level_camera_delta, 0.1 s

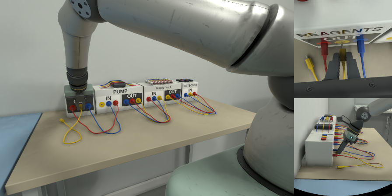R -313 231 708, -21 87 45, 91 0 42, 12. Camera 1072, 0 25 97, 100 -1 0

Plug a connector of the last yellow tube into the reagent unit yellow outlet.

R497499509500500500488
